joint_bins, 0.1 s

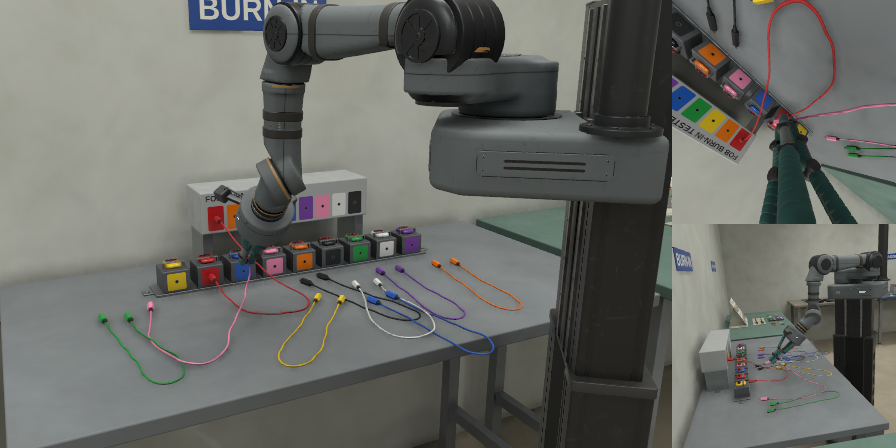R joints -59 95 82 94 31 -49 102, 541 -240 107, 43 -58 -69, -40 57 -72, 8. Torso joints 938. Base. Camera 113 973 526, 19 -95 -26, -98 -20 0

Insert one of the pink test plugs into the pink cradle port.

132 140 128 132 107 124 131 0 128 128 128 128
